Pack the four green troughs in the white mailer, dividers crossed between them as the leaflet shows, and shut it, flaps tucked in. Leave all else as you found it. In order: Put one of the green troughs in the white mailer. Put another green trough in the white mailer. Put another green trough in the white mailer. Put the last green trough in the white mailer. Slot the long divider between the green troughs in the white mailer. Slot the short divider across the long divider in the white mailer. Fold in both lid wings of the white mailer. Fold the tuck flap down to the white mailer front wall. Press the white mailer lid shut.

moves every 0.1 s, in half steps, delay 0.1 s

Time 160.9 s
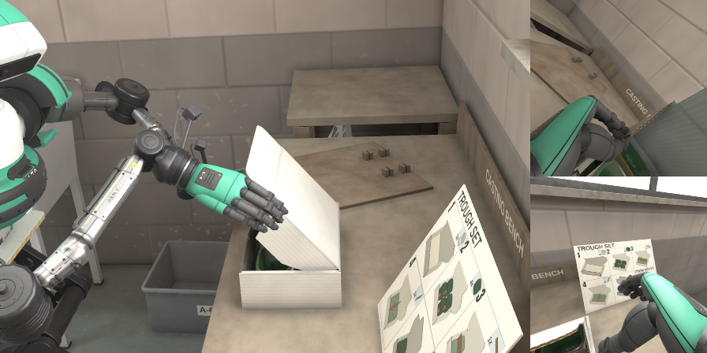C526 R488646523553580530570479432086t515496624i521597625m504597625r488597622l473595607e398649463 L497679605580513442441500419002t515465625i524449626m506448625r490457556l478458551e401647677

R533440528476476515500
R530460545478476514500
R526484563478476514500
R522498575478476514500
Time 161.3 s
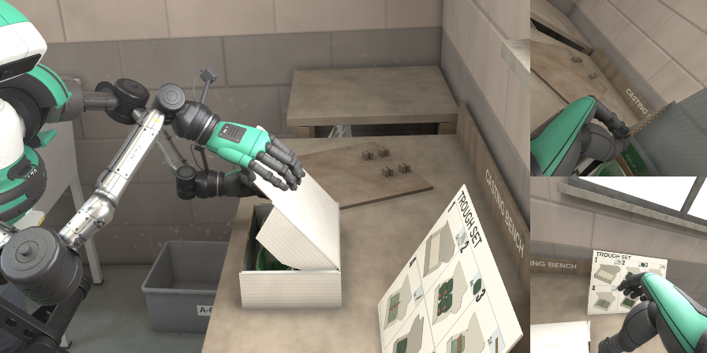C526 R495634528537590524584478451086t515496624i521597625m504597625r488597622l473595607e409638471 L497679605580513442441500419002t515465625i524449626m506448625r490457556l478458551e401647677

R522506582478478514500
R524508584478478514500
R522508585478476514500e531464577
R521508584478476514500e526462580 Le506492498
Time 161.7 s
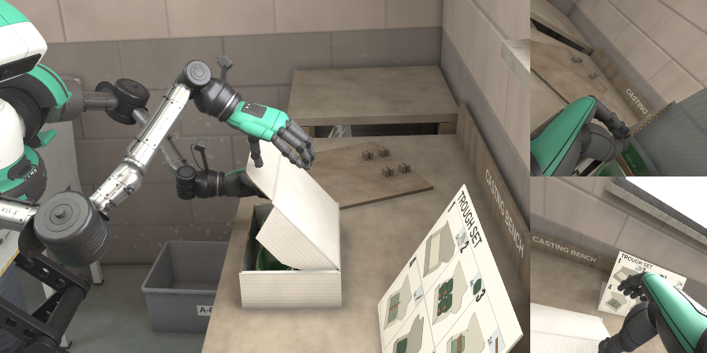C526 R499634545523596513594482470086t515496624i521597625m504597625r488597622l473594607e418631486 L497679605580513442441500419002t515465625i524449626m506448625r490457556l478458551e401647677

R521510584479478512500e520466589
R520510579481480511500e513466589
R513506549489486508500
R504502516
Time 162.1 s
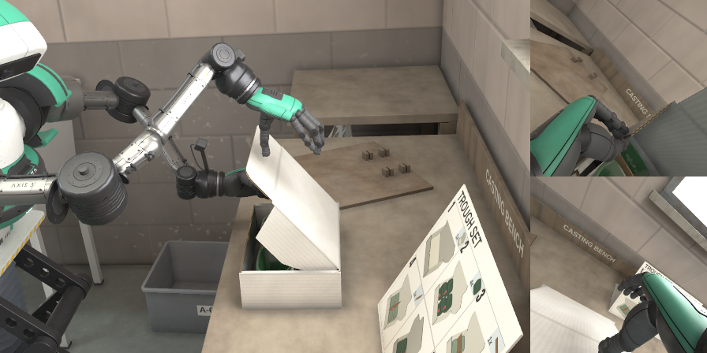C526 R504636563511599500599489489086t515496624i521597625m504597625r488597622l473594607e422623505 L497679605580513441441500419002t515465625i524449626m506448625r490457556l478458551e401645677

hold
hold
hold
hold
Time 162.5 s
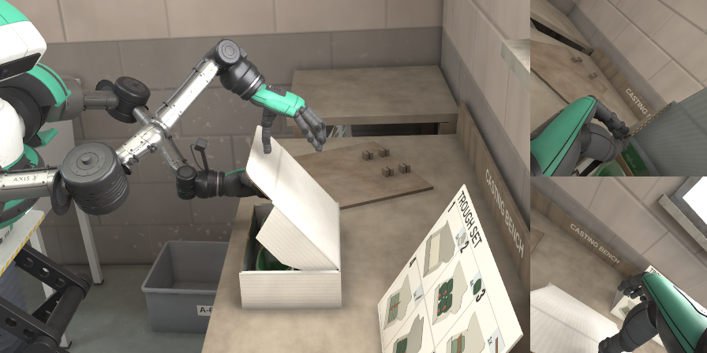C526 R504637565510600499599490492086t515496624i521597625m504597625r488597622l473594607e422622508 L497679605580513441441500419002t515465625i524449626m506448625r490457556l478458551e401645677

R482506496
R464514491
R460522492
R463528497
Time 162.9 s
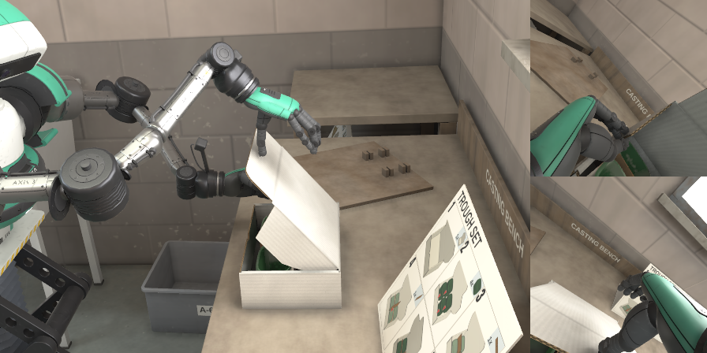C526 R500638565510599499599490492086t515496624i521597625m504597625r488597622l473594607e422624504 L497679605580513441441500419001t515465625i524449626m506448625r490457556l478458551e401645677

R468534501
R472540503
R478544501t499496499 Lt507480492i498508497m499508496
R486548501t499495499
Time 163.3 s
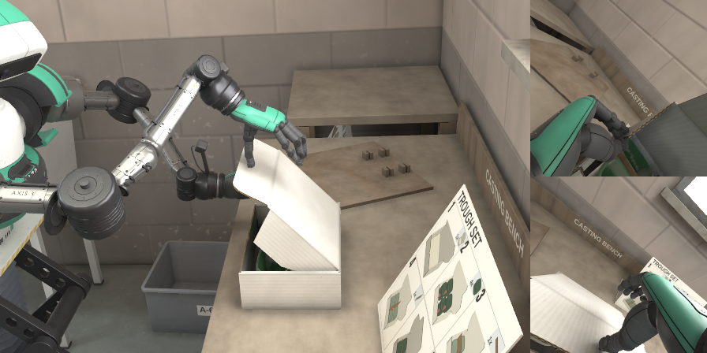C526 R494644565510599500599490491082t515500625i521597625m504597625r488597622l473594607e421630499 L497680605580514441441499419001t514465625i524449626m506448625r490457556l478458551e401646677

R493548500t499494499
R499546498t499493499 L501490494
R504544499498500501500e499514498
R510540497499500506500e500508503 Lt508479493m500507497
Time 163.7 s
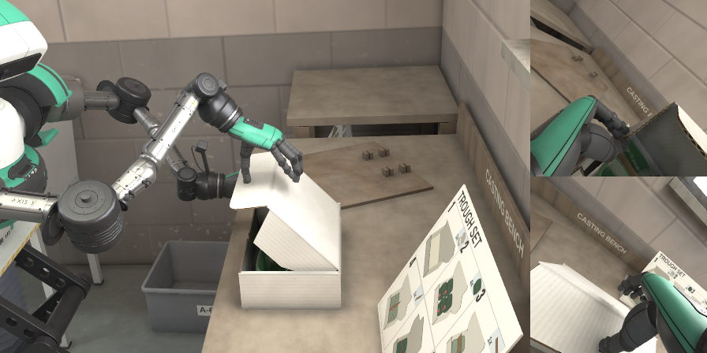C526 R492653565509600499599491491086t515496624i521597625m504597625r488597622l473594607e420635498 L497680605580514441441499419001t514465624i525449626m506449625r490457556l478458551e402646677

R515538497501500512500e501506512
R518534497502500516500 Lt506484495i498506498m500505498
R518530497501500514500t501502501 Lt501495498i499502499m499502499
R515522497501500512500t501504501 L500496497t499501500i499500500m499500500
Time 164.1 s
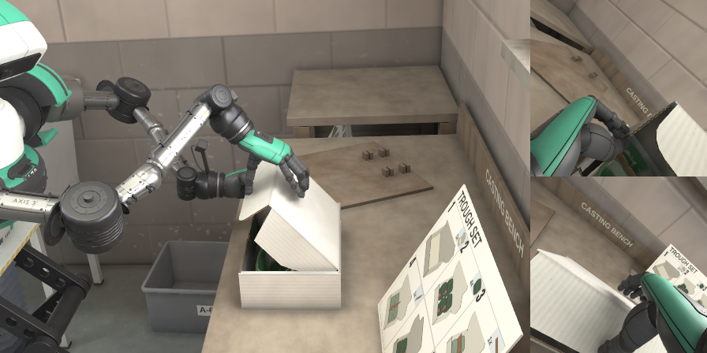C526 R495660565500600500600500491091t514491623i521597625m504597625r488597622l473594607e420635500 L497679605580513441441500419002t515465625i525449626m507448626r490457556l478458551e402646677

R510516497501500509500t501506501 L502496499t499502500i500499500m499499500
R509512499501500504500t501508502 L496496501t500501500i501496501m500498500
R504512499502500506500t501509502 L472498505t500502500i500497500m500497500
R500516500500500507500t501510502 L447500516t500505500i501491501m500492500r500501501l500501501
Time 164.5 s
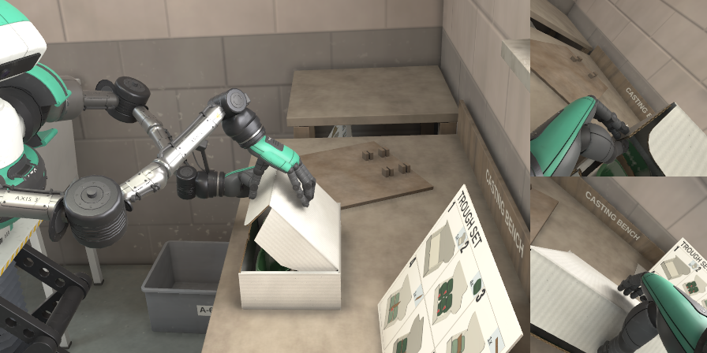C526 R497664564493600500599507492092t514490623i521597625m504597625r488597622l473595607e421635504 L497679605579513441440500420005t514468625i525448626m505447626r490457556l478458551e401645677

R493520500499500498500t501510502 L456502549t501504500i500486499m500491500r500501502
R486526501499500488500t501510502 L480498581t501501500i500486500r500502506l501502505
R483530500499500481500 L491490597t501497500i500491499m501497500r500501504l501501504
R483530500498502477500t501509501 L491480600i500500499r500501506
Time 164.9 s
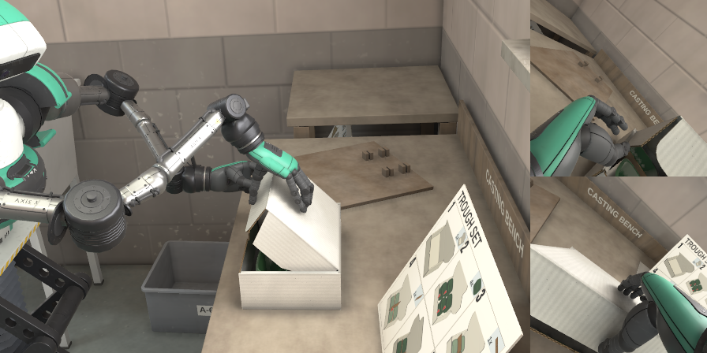C526 R495667564493600500599507492088t515494624i521598625m504597625r488597622l473595607e420638502 L489678615579513441440500420019t515472625i524438626m506438626r490458558l478460553e392641684

R483532500498502477500 L487468598r500501505l501501503
R486530501498500480500t502508501 L483464589
R493520500499500488500i500498500 L489474553l500501502
Ri500498501 L497490517r500500501l500500502
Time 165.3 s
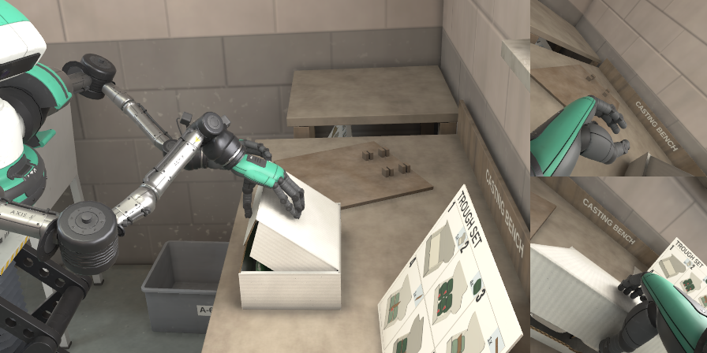C526 R491673565510600499599490492086t515497624i521598625m504598625r488597622l473595607e418644496 L486673636579514440440500420016t515469625i524437625m506437626r490460565l479461557e376632692

R502508499500500500500
Rt502506501 L503502500
Ri500497501m499498501
hold
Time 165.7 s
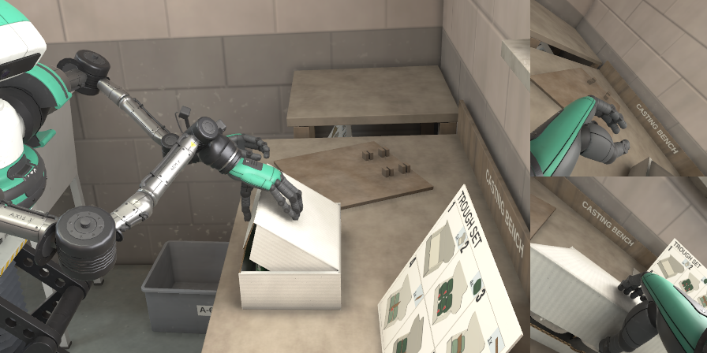C526 R491673565512599499599488492086t515497624i521599625m504599625r488597622l473595607e417645495 L485671638579513440440500420016t515469625i524437625m507437626r490460566l479461559e375630693

Rt502505501
Ri501496500m500497500
L504502499
hold
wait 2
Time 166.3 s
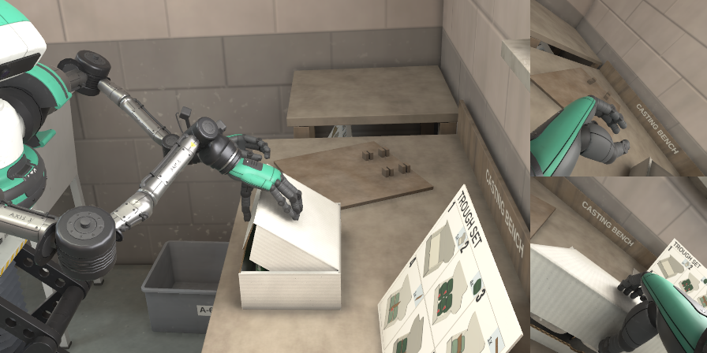C526 R491673565512599499599488492086t515496624i521598625m504598625r488597622l473595607e417645495 L486672638579513440440500420016t515469625i524437625m507437626r490460566l479461559e375631692

R503516500499500496500i500497501
R502528499498500487500
R497534500499502481500e491516484
R493534500498502480500
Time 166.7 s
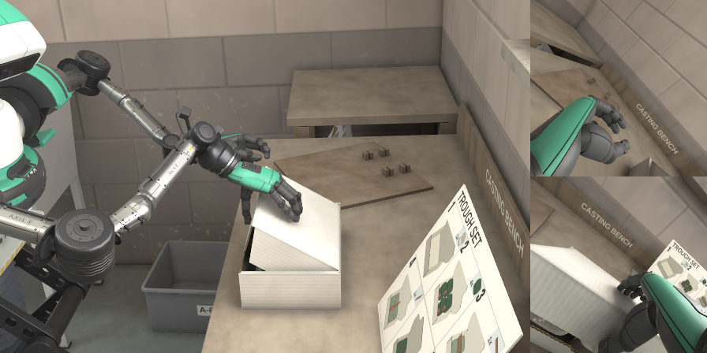C526 R491676565517599498598483492086t515496624i521597626m504597625r488597622l473595607e417646494 L486672638579513440440500420016t515469625i524437625m507437626r490460566l479461559e375631692

R493536500498500480500
R493534500499500481500t501503502i499501501m500502501r500503500l499505498
R490522500t501502501i499502500m500503500
R490510500500500503500m500503500
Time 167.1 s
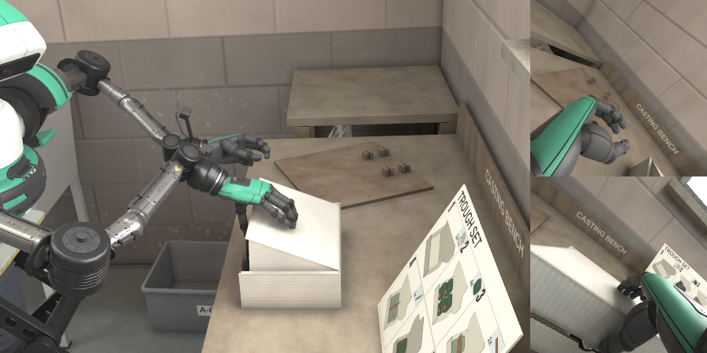C526 R489681565532595497594467492087t515495625i521598626m504597625r488598622l473596606e414650490 L486672638579513440440500420016t515469625i524437625m507437626r490460566l479461559e375631692

R488504501501500504500t501500500i500503499m500505500r500504499l500504498
R482508503500500500500t502497499i500503499m500505500r500505499
R474518502500500493500t500492498i500505499m500506500r500506500l500504498
R471528501500500490500t499493498
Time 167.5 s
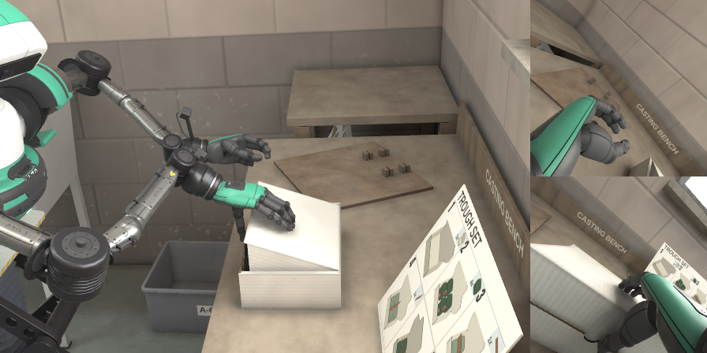C526 R486683565533595497594467492095t516495625i521605624m504606625r488603621l472602604e413652489 L486672638579514440440500420016t515469625i524437625m507437626r490460566l479461559e375631692

R474534502498500494500i500499500
R480532502i500496501m500496501e495510496
R482534503i500496501m500495501
R486532501m500495501
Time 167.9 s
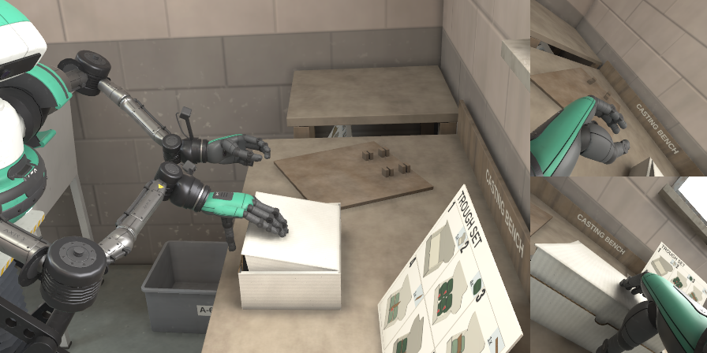C526 R481688565538592496592462492096t516488623i521608623m504611625r488608622l472604602e411655488 L486672638579514440440500420016t515469625i524437625m507437626r490460566l479461559e375631692

R490526500501500502500i500499500m500496501
R494520502m500496501
hold
R498510501i500501500
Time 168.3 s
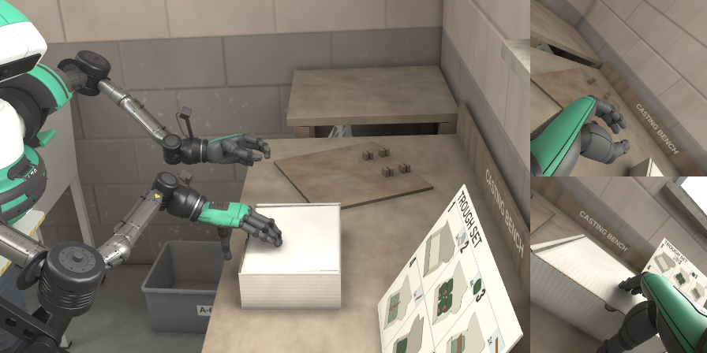C526 R479693566538592497592462492096t515488623i521604625m504608625r488607622l472604602e410657488 L486672638579513440440500420016t515469625i524437625m507437626r490460566l479461559e375631692

R500508500m501495501
Ri501501500
Rm501494501
hold
R500502500m501493501
R500476500
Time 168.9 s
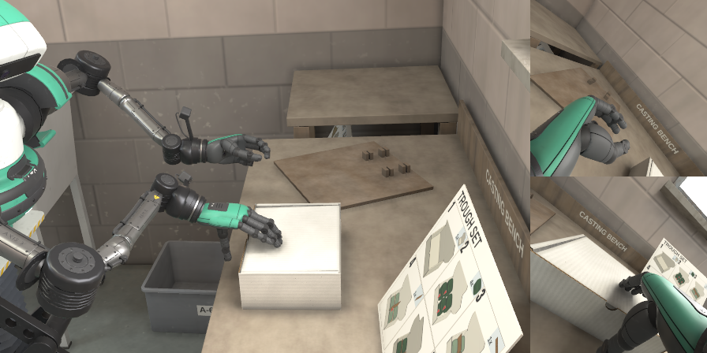C526 R479694566539592497592461492096t515488623i521606624m504609625r488607622l472604602e410657488 L486672638579513440440500420016t515469625i524437625m507437626r490460566l479461559e375631692

R499446498m500492501
R493426487m500499500e509468486
R483424473m499503500e503466470 L498498501
R472426451m500504499e492470451
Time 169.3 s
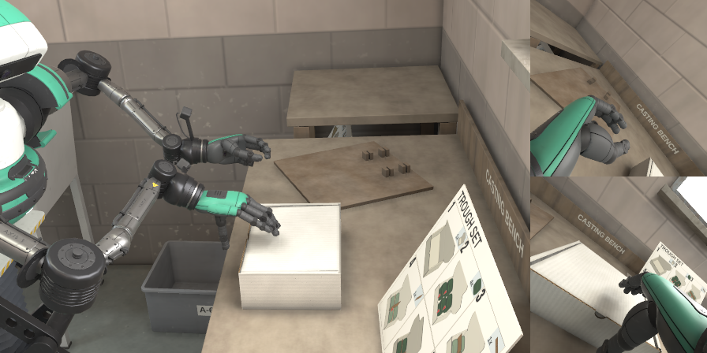C526 R479684565537593497592462492096t515488623i522606624m505602626r488607622l472604602e411654486 L486672638579513440440500420016t515469625i524437625m507437626r490460566l479461559e375631692

R462428434m500503499e482472437
R457430427e472470431
R458434432
R474458457
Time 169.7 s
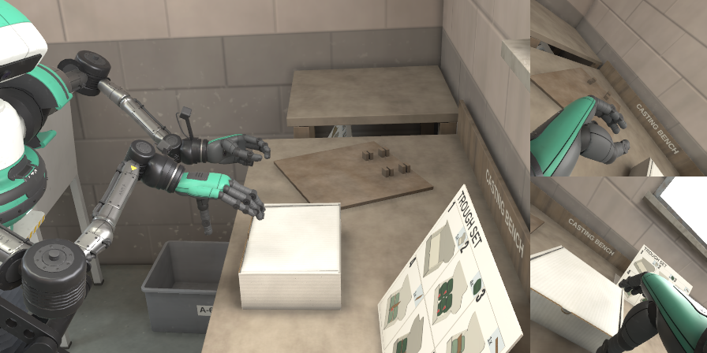C526 R471669552538593497592462492096t515488623i522606624m504606625r488607622l472604602e408647473 L486672638579513440440500420016t515469625i524437625m507437626r490460566l479461559e375631693

R491486487
R500498500
hold
hold
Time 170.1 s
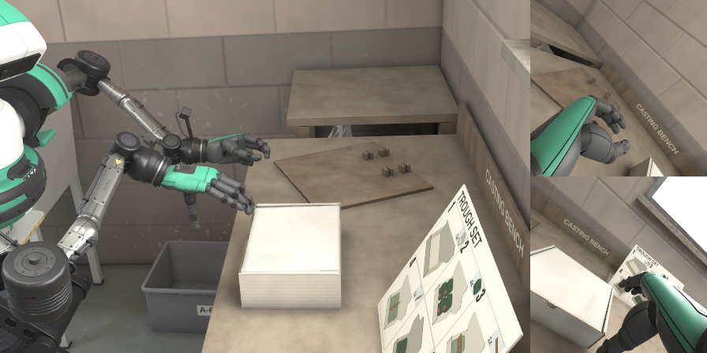C526 R467663547537593497592463492096t515488623i522606624m504606625r488607622l472604602e405645469 L486672638579514440440500420016t515469625i524437625m507437626r490460566l479461559e375631692

hold
hold
hold
hold
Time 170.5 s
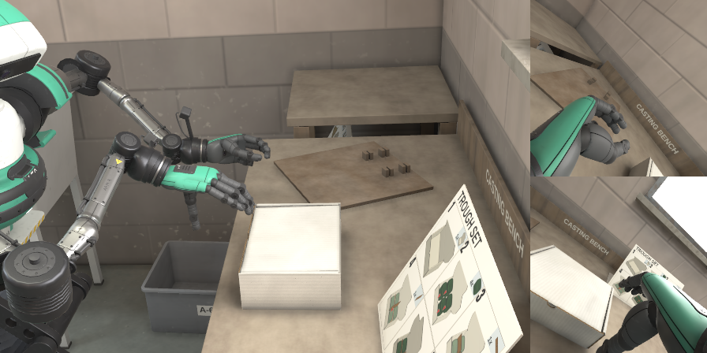C526 R467663547537593497592463492096t515488623i522606624m504606625r488607622l472604602e405645469 L486672638579513440440500420016t515469625i524437625m507437626r490460566l479461559e375631692

hold
hold
hold
hold
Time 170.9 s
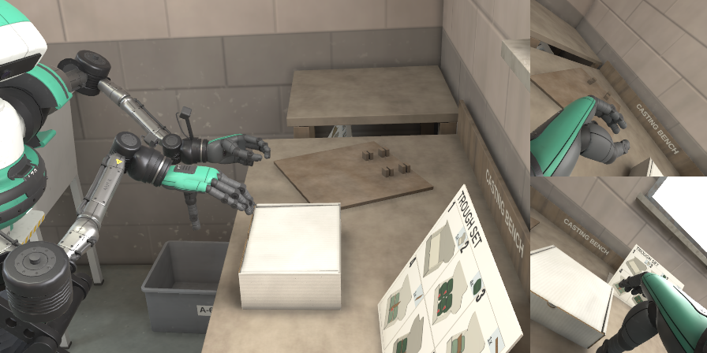C526 R467663547537593497592463492096t515488623i522606624m504606625r488607622l472604602e405645469 L486672638579514440440500420016t515469625i524437625m507437626r490460566l479461559e375631692

hold
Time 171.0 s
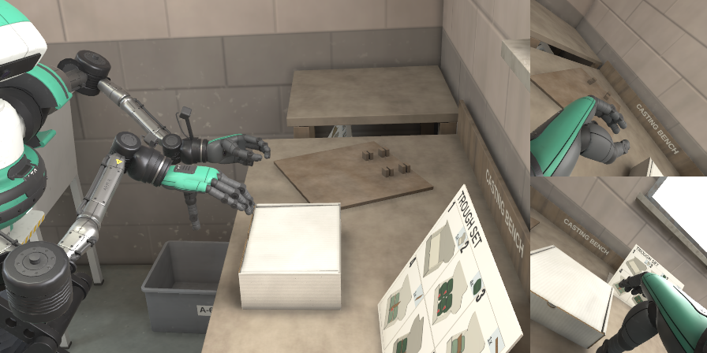C526 R467663547537593497592463492096t515488623i522606624m504606625r488607622l472604602e405645469 L486672638579514440440500420016t515469625i524437625m507437626r490460566l479461559e375631692

hold
hold
hold
hold
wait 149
done
